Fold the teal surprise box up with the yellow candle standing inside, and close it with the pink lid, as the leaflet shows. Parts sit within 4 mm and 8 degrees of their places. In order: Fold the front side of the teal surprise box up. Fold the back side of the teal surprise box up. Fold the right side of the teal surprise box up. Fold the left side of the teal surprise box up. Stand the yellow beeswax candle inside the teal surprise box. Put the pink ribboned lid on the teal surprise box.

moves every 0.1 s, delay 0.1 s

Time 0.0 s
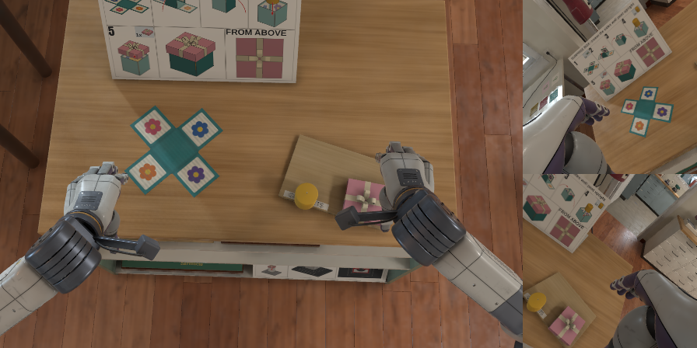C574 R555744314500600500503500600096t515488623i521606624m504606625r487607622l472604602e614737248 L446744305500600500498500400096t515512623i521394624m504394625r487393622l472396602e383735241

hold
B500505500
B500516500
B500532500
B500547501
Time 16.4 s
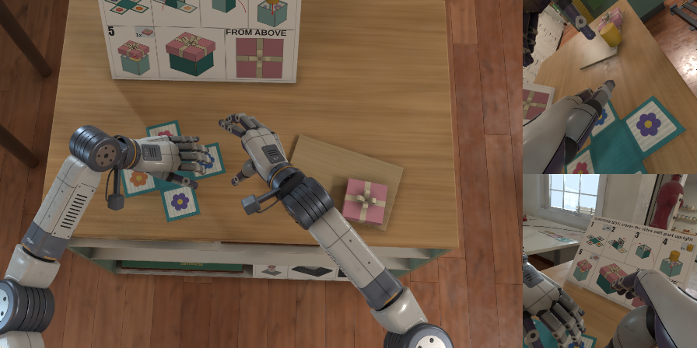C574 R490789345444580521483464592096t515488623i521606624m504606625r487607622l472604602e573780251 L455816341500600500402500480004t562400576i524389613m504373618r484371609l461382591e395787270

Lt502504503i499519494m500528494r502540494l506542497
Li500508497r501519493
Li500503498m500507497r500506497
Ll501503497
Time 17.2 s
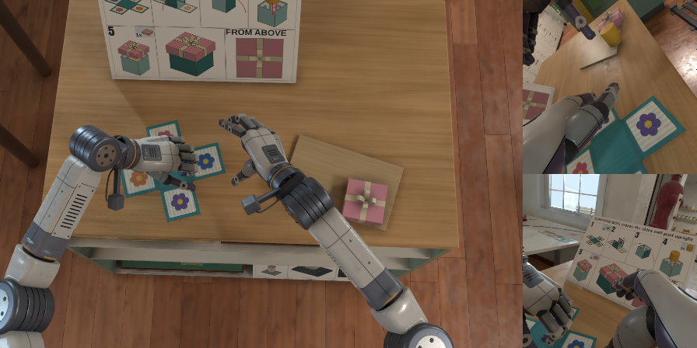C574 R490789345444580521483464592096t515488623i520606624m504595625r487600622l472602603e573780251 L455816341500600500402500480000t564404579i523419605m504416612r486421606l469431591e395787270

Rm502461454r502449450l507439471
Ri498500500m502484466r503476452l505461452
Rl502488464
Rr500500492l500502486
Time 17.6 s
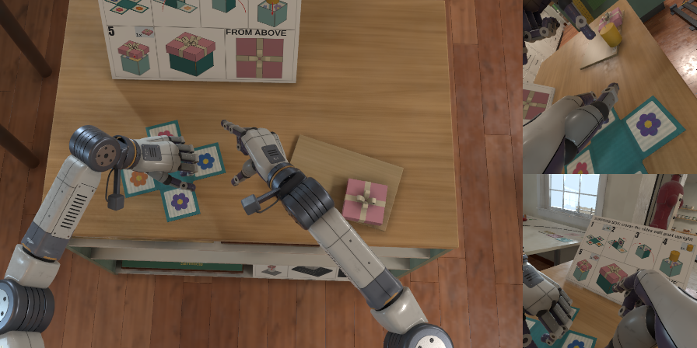C574 R490789345444580521483464592072t515488623i516605624m506544577r490540570l479537569e573780251 L455816341500600500402500480000t564404579i523419605m504416612r486421606l469431591e395787270

Rl501500498
R496504504500499500500t500511501i500490501r500500499l500500497 L499500502500498500500
R489511510500498500500t500507502i500493502m500500499r500500499 L498501506500495500500
R479521519500496500500t500506501i500494501 L496502509500490499500
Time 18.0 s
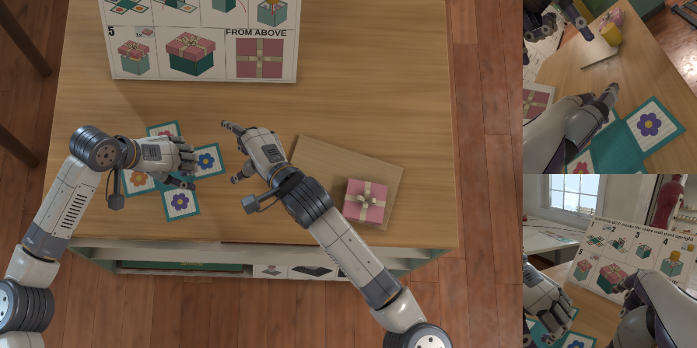C574 R489790346443580520482464592062t515494624i515599625m506543575r490540566l479539561e573780252 L455816342500600500402500478000t564404579i523419605m504416612r486421606l469431591e394787270

R472530528500494500500t500508501i500491501 L496502510501485499500
R469537531500492500500t500519502i500480502m500500497r500501498l501501498 L497502510501481499500
R470544528501492500500t500501500i500498500m499500500r500501500l501500500 L498502510501480499500
R477545521501493500500t500507500i500493500m500500499r500500499l500500498 L498502510501479499500
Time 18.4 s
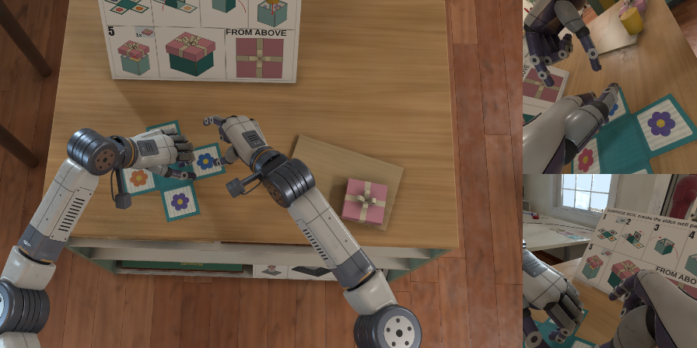C574 R478801356442580515474465590042t515507626i515584627m506544572r490540565l479539559e561786259 L453817346501600501409501459000t564404579i523419605m504416612r486421606l469431591e392788269

R486540513t500494499i500506499m500500502r500500501l500500501e476520507 L498502511502479500500
R494526506t500493499i500509499e489512502 L499502511502479500500
R499513501e498505500 L500501511501479500500
R500504500500500500500t500496499i500505499r500500501e500501500 L500502511501480499500
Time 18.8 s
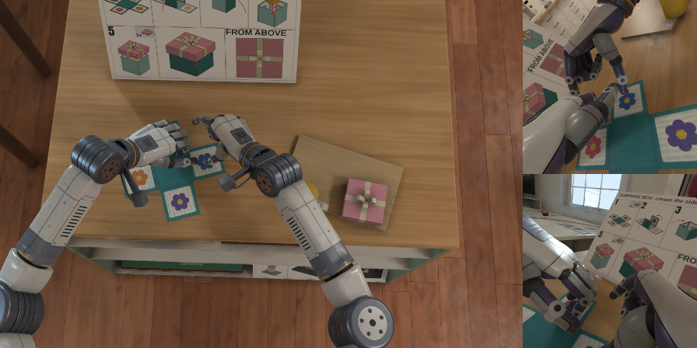C574 R473814360441580513470464588052t515501625i515593626m506543574r490541565l479539560e550794262 L453818350501600503423502436000t564405579i523419605m504416612r486421606l469431591e389789268

L500502512501480499500
L499502512502480499500
L500501513501479500500
L500501513501479500500
